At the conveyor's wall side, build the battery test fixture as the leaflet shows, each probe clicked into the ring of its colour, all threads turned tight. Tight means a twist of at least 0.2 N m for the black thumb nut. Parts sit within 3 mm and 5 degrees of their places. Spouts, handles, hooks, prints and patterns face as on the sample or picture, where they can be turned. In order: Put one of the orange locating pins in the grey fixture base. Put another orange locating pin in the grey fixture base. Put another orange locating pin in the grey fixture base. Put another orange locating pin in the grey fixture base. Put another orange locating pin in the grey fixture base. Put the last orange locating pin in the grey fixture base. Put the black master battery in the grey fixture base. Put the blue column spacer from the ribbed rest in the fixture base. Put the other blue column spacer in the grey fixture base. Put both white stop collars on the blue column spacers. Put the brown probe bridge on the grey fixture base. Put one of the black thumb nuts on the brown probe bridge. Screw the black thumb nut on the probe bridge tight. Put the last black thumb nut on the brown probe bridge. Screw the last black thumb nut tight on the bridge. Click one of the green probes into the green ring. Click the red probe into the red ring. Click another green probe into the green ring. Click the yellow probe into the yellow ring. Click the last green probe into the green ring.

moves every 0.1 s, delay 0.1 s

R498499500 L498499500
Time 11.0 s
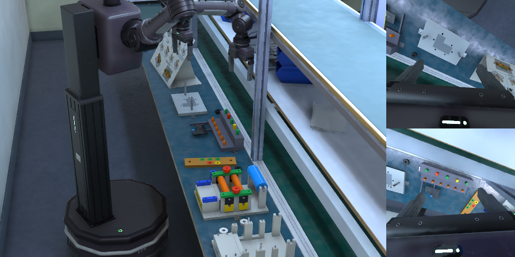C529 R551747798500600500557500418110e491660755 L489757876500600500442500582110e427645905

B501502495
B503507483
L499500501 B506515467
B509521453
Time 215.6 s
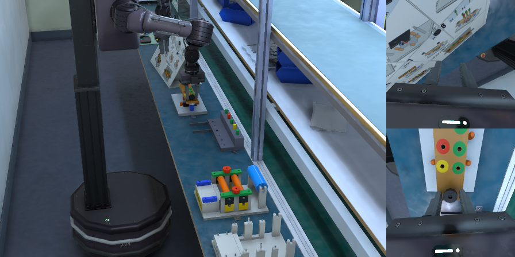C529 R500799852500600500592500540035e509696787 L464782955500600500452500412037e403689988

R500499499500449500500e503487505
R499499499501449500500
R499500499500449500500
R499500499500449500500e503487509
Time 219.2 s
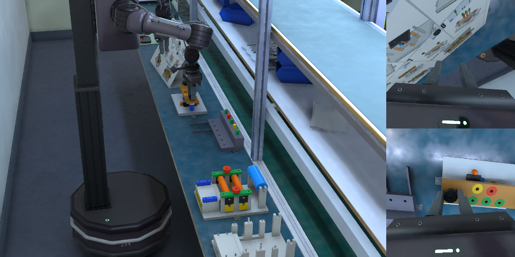C529 R500799851500600500471500596028e508700784 L464782955500600500452500412037e403689988

R499499500500552500500e498508498
R499499500500552500500e501498501
R499499500500553500500
R500499500500554500500e499503500
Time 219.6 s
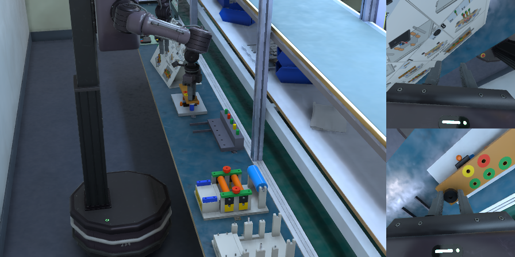C529 R500799851500600500546500589028e507703783 L464782954500600500452500412037e403689988

R500499499500554500500e501497501
R500499499500553500500
R499499500500553500500e500501501
R500499499500554500500e501497502
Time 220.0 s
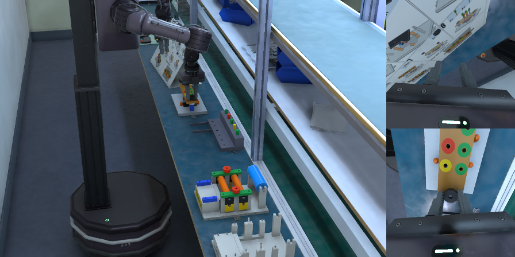C529 R500799852500600500595500530029e507703783 L464782955500600500452500412037e403689988

R500499499500554500500
R499499499500554500500e501498501
R499499499500553500500e501497502
R499499498500553500500
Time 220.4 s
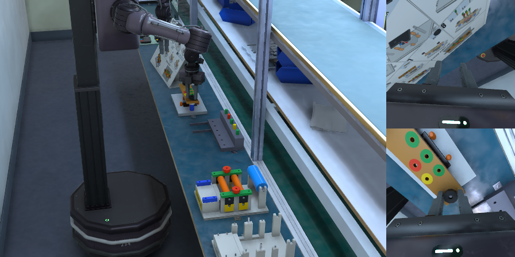C529 R501799852500600500588500453028e507703783 L464782955500600500452500412037e403689988

R498499498500542500500
R498499499500521500500
R499499499500506500500
hold
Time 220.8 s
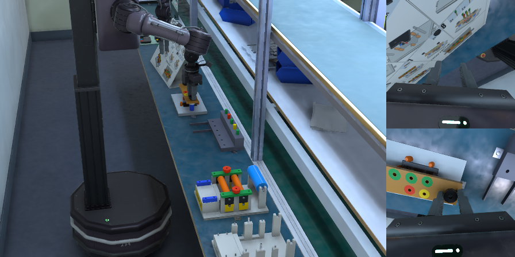C529 R500799851500600500550500413028e506705783 L464782954500600500452500412037e403689988

hold
R499499499500501500510
R499499499500501500508
hold
hold
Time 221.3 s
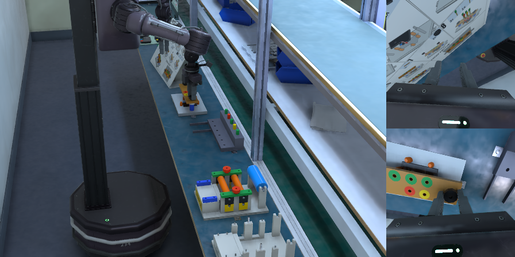C529 R500799852500600500548500412027e506705783 L464782955500600500452500412037e403689988

hold
hold
R499500499500490500500e502495502
R499500499500474500500
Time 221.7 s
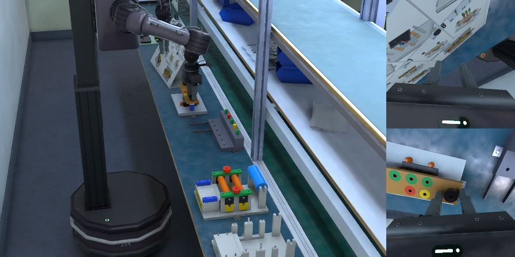C529 R500798852500600500550500413035e506705783 L464782955500600500452500412037e403689988

R500500499500463500500
R500499499501459500500
R499499499500459500500e503491503
R499499499500459500500
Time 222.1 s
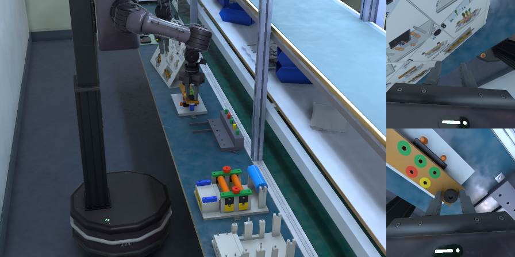C529 R501798852500600500588500453035e507702784 L464782955500600500452500412037e403689988

R499500499500459500490
R500500499500460500500e503490505
R499500499500469500500
R499499499500485500500
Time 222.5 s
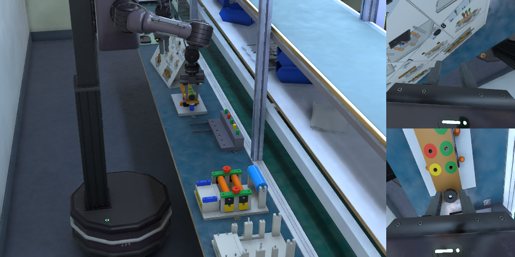C529 R501799852500600500599500511035e508698786 L464782955500600500452500412037e403689988

R499499499500508500500
R500500499500533499500
R500500499501549499500e497511495
R499501499501553500494
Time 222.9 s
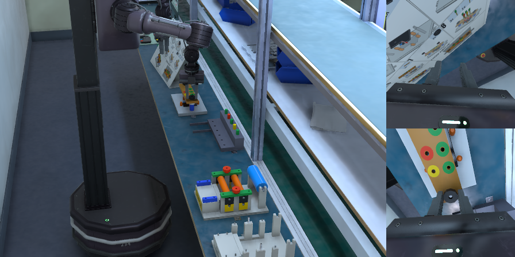C529 R500799852500600500599500487029e508699785 L464782955500600500452500412037e403689988

R499501499500542500500
R499501498500521500500
hold
hold
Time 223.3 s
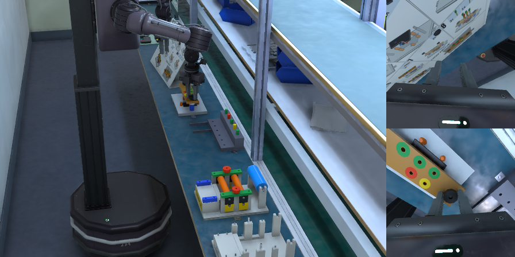C529 R500799852500600500583500444028e507702784 L464782955500600500452500412037e403689988

R499501499500502500510
hold
hold
hold
R499499499
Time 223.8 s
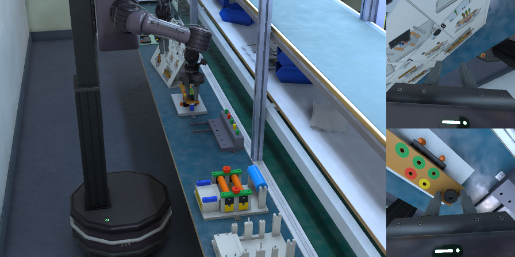C529 R500799852500600500582500442038e507703784 L464782955500600500452500412037e403689988

hold
hold
hold
R500485499e503486501
R502473497500501500487e504474500
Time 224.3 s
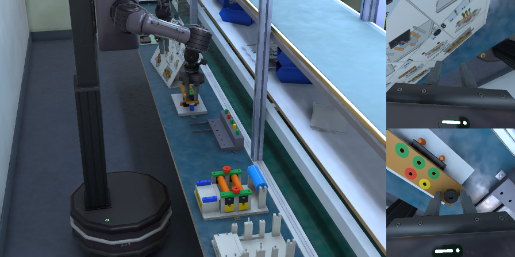C529 R500798852500600500581500442038e507703784 L464782955500600500452500412037e403689988

R513476488500506500500e500476490
R526486478500512500500e495485480
R536495470500516500500
R541500467500517500500
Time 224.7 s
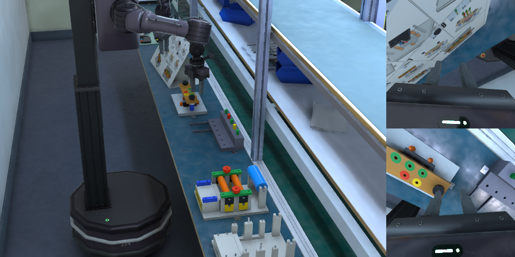C529 R509789846500600500574500432032e507693779 L464782955500600500452500412037e403689988

R542502467500518500500
R541502467500519500500
R540503467500518500500
R538504469500517500500
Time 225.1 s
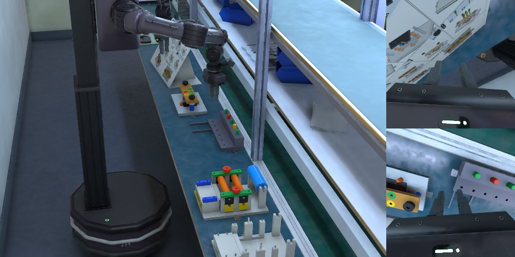C529 R527791831500600500552500415025e502693769 L464782954500600500452500412037e403689988

R529509477500513499500e500501500
R519512485500508499500
R508508493
hold
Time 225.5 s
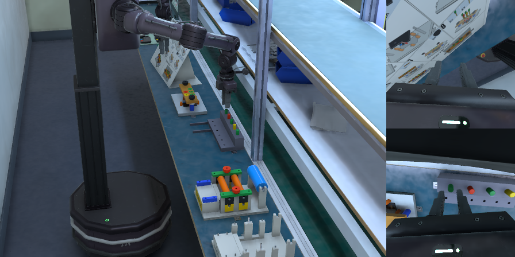C529 R539795822500600500537500407025e501693767 L464782954500600500452500412037e403689988

R499499499
R499499499
R499502500
R500512501500501500500
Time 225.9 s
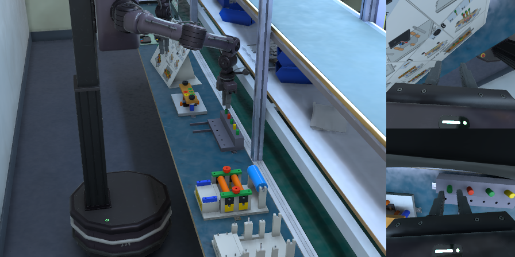C529 R539795822500600500537500407025e501694767 L464782954500600500452500412037e403689988

R500521501500501500475
R499518501
R499509500
hold
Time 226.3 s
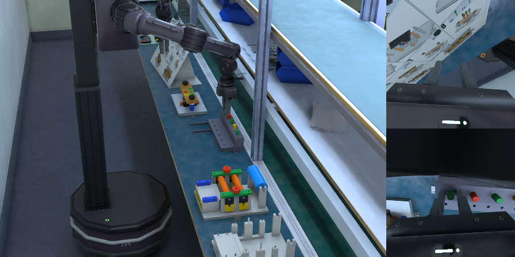C529 R539802823500600500536500407025e502697769 L464782955500600500452500412037e403689988

hold
hold
hold
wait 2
R499490499
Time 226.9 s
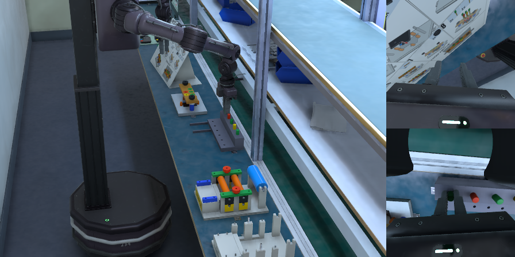C529 R539802823500600500536500407012e502697769 L464782954500600500452500412037e403689988

R499480499
R499475499
R498474500
R499472499
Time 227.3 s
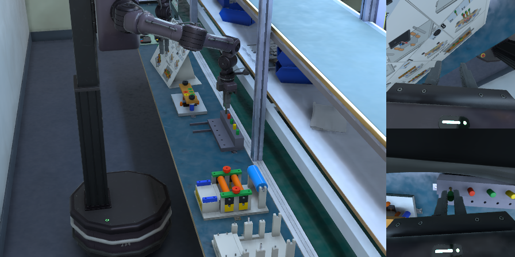C529 R539794822500600500536500407012e501695767 L464782954500600500452500412037e403689988

R497473502500499500500e501486499
R487478515500493500500
R476484529500488500500
R469490539500485500500
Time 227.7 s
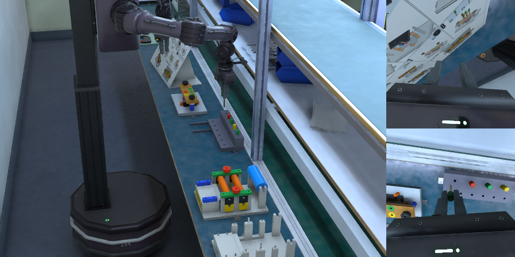C529 R536784827501600500543500410012e501689766 L464782954500600500452500412037e403690988

R466494542500483500500e513489527
R465496543500483500500e514487532
R466496543500483500500
R465496542500482501500
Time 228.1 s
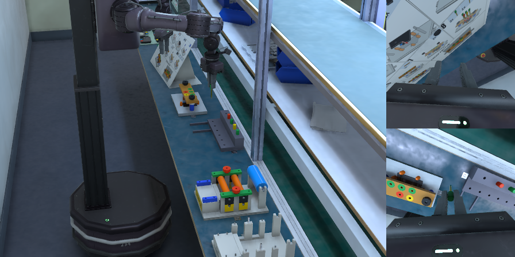C529 R521781846501600500564499423012e506685777 L464782955500600500452500412037e403689988

R465495542500482501500e510489541
R465497542500483500500e508487545
R467499540501484500500e504496545
R474505531501487500500
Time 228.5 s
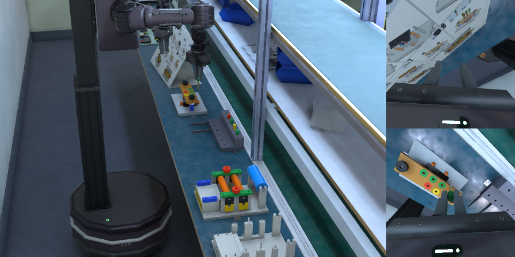C529 R506780865500600500582499443012e510682795 L464782955500600500452500412037e403689988

R483510519500492500500
R492507508500496500500
R497502501
hold
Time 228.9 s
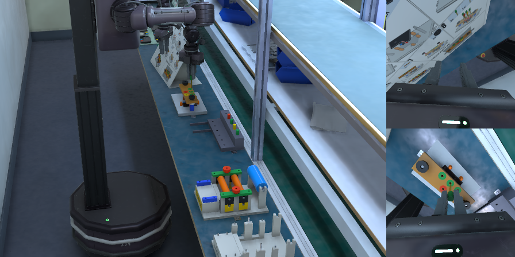C529 R500783873500600500588499452012e511684806 L464782955500600500452500412037e403689988

hold
R499502500
R499504500
R499506499
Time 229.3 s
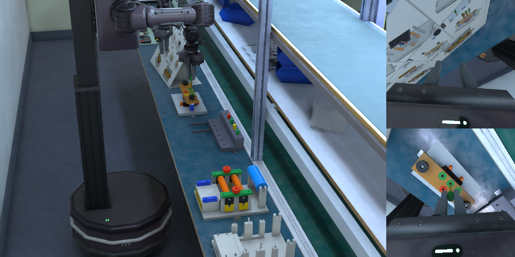C529 R500784873500600500588500452012e511685806 L464782955500600500452500412037e403689988

R499507499
R500508499
R499508499
R499505499
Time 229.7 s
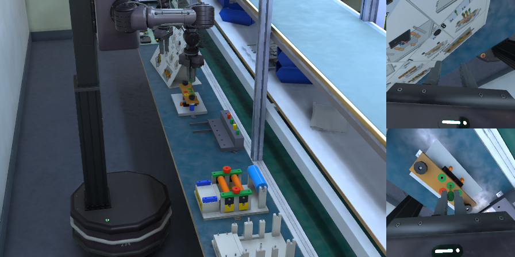C529 R500787873500600500588500452012e511687807 L464782955500600500452500412037e403689988

hold
hold
R499500498
R499502498
R499511499
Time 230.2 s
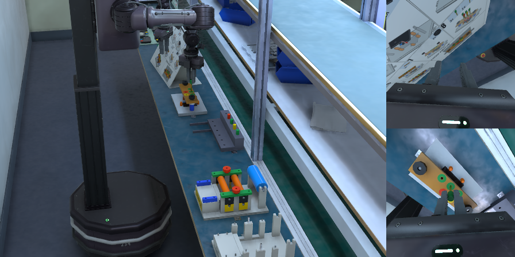C529 R500788873500600500588500452012e511688807 L464782955500600500452500412037e403689988

R500520499
R499523499
R499522499
R499518499501500500500
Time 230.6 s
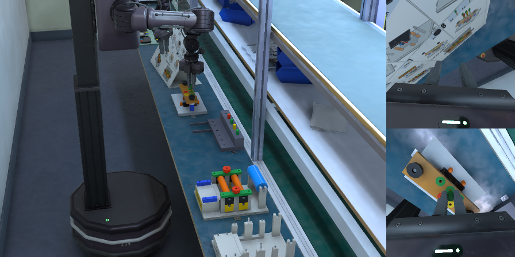C529 R500796873500600500588500452012e511692809 L464782955500600500452500412037e403689988

R499514499e499507504
R499513499e499506505
Re499507503
hold
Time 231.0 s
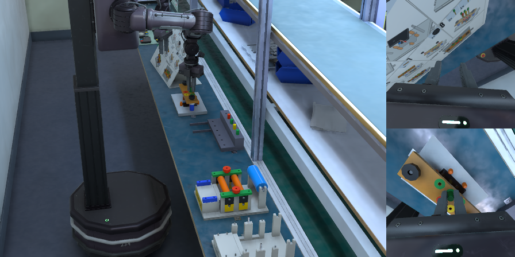C529 R500799873500600500588500452012e510694809 L463782954500600500452500412037e403689988

hold
R499505499
R499499499
R499497499
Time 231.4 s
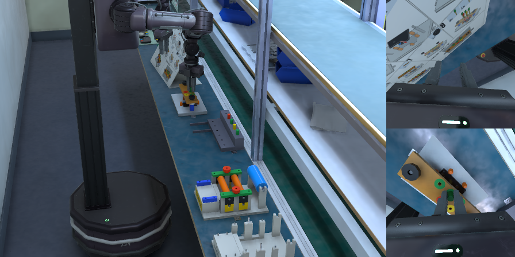C529 R500799873500600500588500452012e510694809 L464782954500600500452500412037e404689988

hold
hold
hold
R499497500500500500510
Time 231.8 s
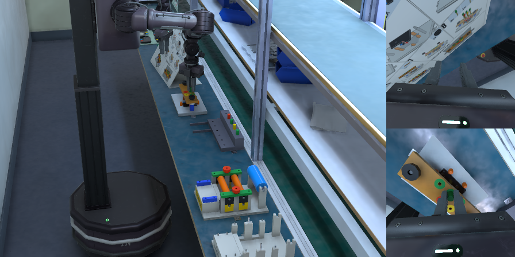C529 R500799873500600500588500452012e511694809 L464782955500600500452500412037e403689988

R499497500500500500507
hold
hold
hold
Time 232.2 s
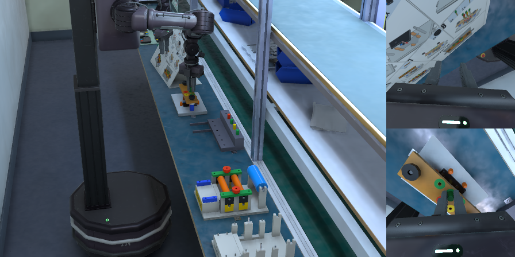C529 R500799873500600500588500452015e511694809 L464782955500600500452500412037e403689988

hold
R500500498
hold
hold
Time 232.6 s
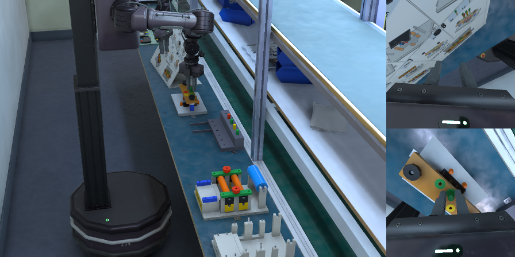C529 R500798873500600500588500452019e511693809 L464782955500600500452500412037e403689988

hold
R499485499
R501471496500499500506
R510474482500495500500e502480480
R520486467500490500500e500482469
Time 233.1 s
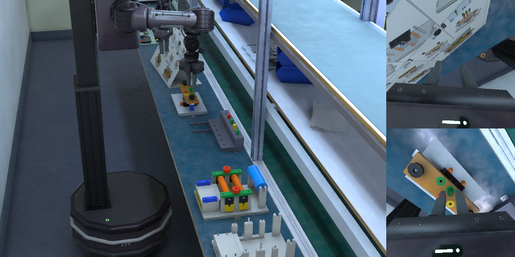C529 R500792873500600500588500453019e511690807 L464782955500600500452500412037e403689988

R527495458500487500500e498487461
R529501455500486500500e496489461
R530503453500486500500 Le501500500
R530502454500485500500
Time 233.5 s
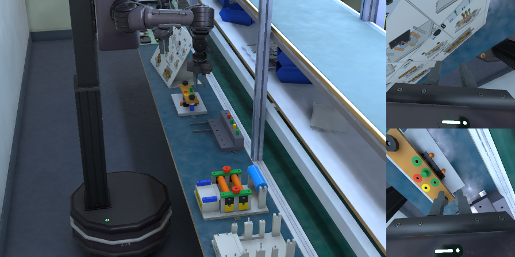C529 R511789856500600500595500469025e510684791 L464782954500600500452500412037e404688988

R529502454500485500500e490492468
R530501455500485499500e490490473
R529502454500485499500
R529502454500485500500e489504475
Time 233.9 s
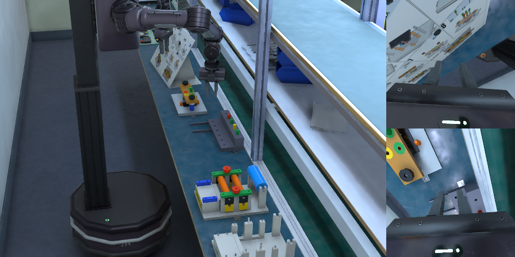C529 R525790836500600500600500491025e505680776 L464782955500600500452500412037e403689988

R530503454500485500500e489507476
R528505456500486500500e490510480
R521509466500489499500e494512489
R513513478499493499500e499509497
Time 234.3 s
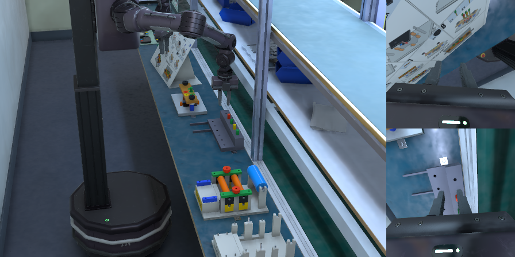C529 R538791816500600501599500513025e500682765 L464782954500600500452500412037e403689988

R506508490
R501502498500499500500
hold
hold
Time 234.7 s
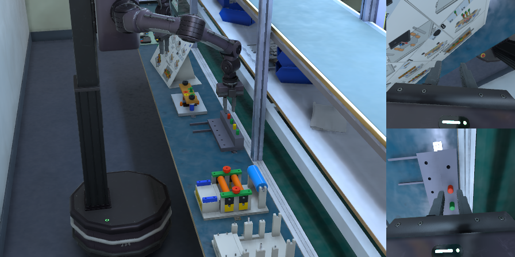C529 R542795810500600500598500520025e500685764 L464782954500600500452500412037e403689988

hold
R499500499
R499507500
R499518500
R499521500500500500475
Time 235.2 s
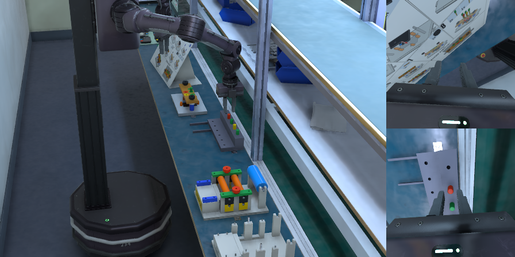C529 R541796811500600500598500520025e500685764 L464782954500600500452500412037e403689988

R499513500
R499504499
hold
hold
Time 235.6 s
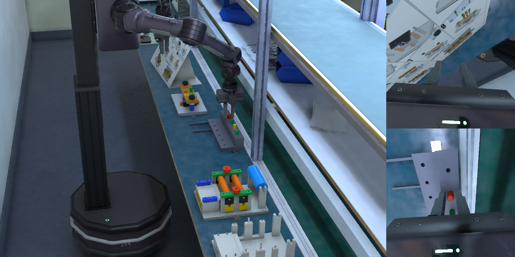C529 R542803811500600500598500520014e501689766 L464782954500600500452500412037e403689988

R499500500
hold
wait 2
R499491500
R499481500
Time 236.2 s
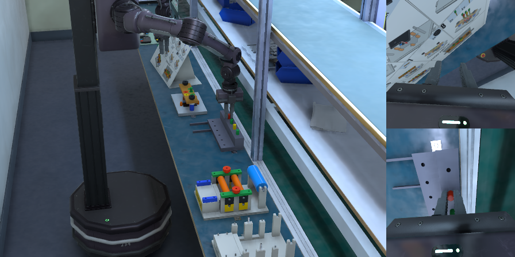C529 R541803811500600500598500520012e501689766 L464782954500600500452500412037e403689988

R499474499
R499473499
R499473499e497486496
R498474501e498485499
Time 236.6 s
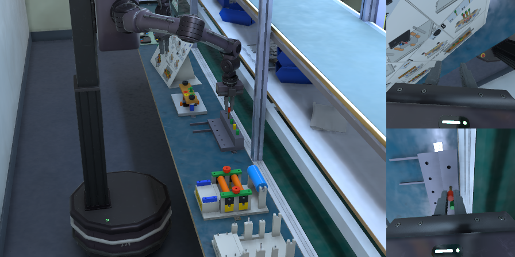C529 R541793811500600500598500520012e499684763 L464782954500600500452500412037e403689988

R491478510500495500500
R483484519499488500500
R478489526500484500500
R475494529500483500500
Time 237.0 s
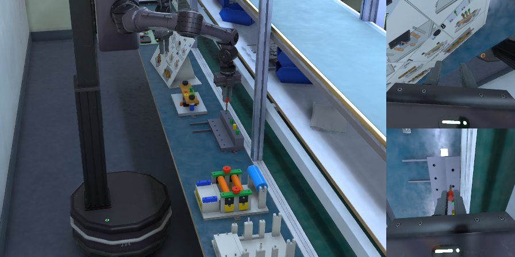C529 R538783815500600500596500528012e498679763 L464782954500600500452500412037e403689988

R475496531500482500500
R474496532500482500500
R474496531500482501500e510496519
R474496531501482501500e510494523
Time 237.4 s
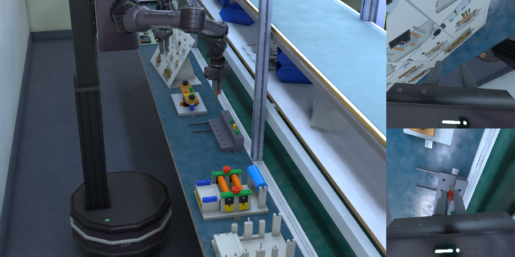C529 R527781829501600500585500553012e501677768 L464782954500600500452500412037e403689988

R474496531501482500500
R474496531500482500500
R475495531500482500500
R474495531500482500500
